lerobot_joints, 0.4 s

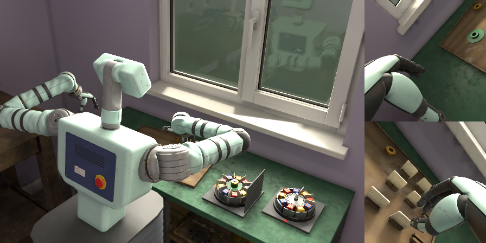R joints 87 37 -78 106 72 -94 114, 521 1 858, 0 1 -100, 99 13 0, 18, tips 13 24 104, 20 55 105, 5 54 105. L joints -33 75 55 128 104 -83 43, 357 458 969, 0 0 -100, -100 0 0, 81, tips 13 10 103, 18 -89 104, 3 -90 105. Torso joints 191. Base. Camera -662 -787 1782, 72 50 -49, 58 -82 1
{"right_j1.pos": 87.4, "right_j2.pos": 36.8, "right_j3.pos": -78.2, "right_j4.pos": 105.5, "right_j5.pos": 71.5, "right_j6.pos": -93.5, "right_j7.pos": 114.0, "right_grip.pos": 22, "right_thumb_x.pos": 13.0, "right_thumb_y.pos": 24.3, "right_thumb_z.pos": 104.2, "right_index_x.pos": 19.7, "right_index_y.pos": 54.8, "right_index_z.pos": 104.9, "right_middle_x.pos": 5.4, "right_middle_y.pos": 54.2, "right_middle_z.pos": 105.0, "left_j1.pos": -32.7, "left_j2.pos": 74.7, "left_j3.pos": 55.2, "left_j4.pos": 128.3, "left_j5.pos": 104.0, "left_j6.pos": -82.5, "left_j7.pos": 43.3, "left_grip.pos": 100, "left_thumb_x.pos": 12.7, "left_thumb_y.pos": 10.3, "left_thumb_z.pos": 103.3, "left_index_x.pos": 17.8, "left_index_y.pos": -89.0, "left_index_z.pos": 104.3, "left_middle_x.pos": 3.5, "left_middle_y.pos": -89.5, "left_middle_z.pos": 105.3, "t1.pos": 191.0, "forward.pos": 0.0, "left.pos": 0.0, "turn_left.pos": 0.0}

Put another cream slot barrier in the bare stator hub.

{"right_j1.pos": 85.1, "right_j2.pos": 35.3, "right_j3.pos": -79.3, "right_j4.pos": 103.9, "right_j5.pos": 67.9, "right_j6.pos": -91.9, "right_j7.pos": 113.9, "right_grip.pos": 22, "right_thumb_x.pos": 13.1, "right_thumb_y.pos": 24.0, "right_thumb_z.pos": 104.3, "right_index_x.pos": 19.6, "right_index_y.pos": 54.9, "right_index_z.pos": 104.9, "right_middle_x.pos": 5.4, "right_middle_y.pos": 54.3, "right_middle_z.pos": 105.0, "left_j1.pos": -32.7, "left_j2.pos": 74.7, "left_j3.pos": 55.2, "left_j4.pos": 128.3, "left_j5.pos": 104.0, "left_j6.pos": -82.5, "left_j7.pos": 43.3, "left_grip.pos": 100, "left_thumb_x.pos": 12.7, "left_thumb_y.pos": 10.3, "left_thumb_z.pos": 103.3, "left_index_x.pos": 17.8, "left_index_y.pos": -89.0, "left_index_z.pos": 104.3, "left_middle_x.pos": 3.5, "left_middle_y.pos": -89.5, "left_middle_z.pos": 105.3, "t1.pos": 191.0, "forward.pos": 0.0, "left.pos": -0.2, "turn_left.pos": 0.0}
